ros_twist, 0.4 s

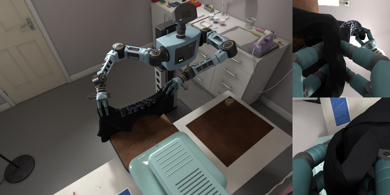R 222 -729 1071, 76 -31 -58, -53 22 -82, 1, tips 18 -5 132, 19 12 132, -19 10 132, -19 -6 132. L 274 -298 1048, 5 -98 -19, 1 -19 98, 0, tips 18 0 128, 19 -16 129, -19 -18 130, -19 0 128. Camera 995 -825 1991, -59 31 -74, 53 85 -7

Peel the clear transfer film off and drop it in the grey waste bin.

right_twist: {linear: {x: 0.012, y: -0.001, z: -0.008}, angular: {x: 0.00, y: 0.00, z: 0.00}}
right_gripper: {position: 0.000}
right_thumb: {thumb_x: 0.000, thumb_y: 0.000, thumb_z: 0.000}
right_index: {index_x: 0.000, index_y: 0.000, index_z: 0.000}
right_middle: {middle_x: 0.000, middle_y: 0.000, middle_z: 0.000}
right_ring: {ring_x: 0.000, ring_y: 0.000, ring_z: 0.000}
left_twist: {linear: {x: 0.014, y: -0.002, z: -0.009}, angular: {x: 0.00, y: 0.00, z: 0.00}}
left_gripper: {position: 0.000}
left_thumb: {thumb_x: 0.000, thumb_y: 0.000, thumb_z: 0.000}
left_index: {index_x: 0.000, index_y: 0.000, index_z: 0.000}
left_middle: {middle_x: 0.000, middle_y: 0.000, middle_z: 0.000}
left_ring: {ring_x: 0.000, ring_y: 0.000, ring_z: 0.000}
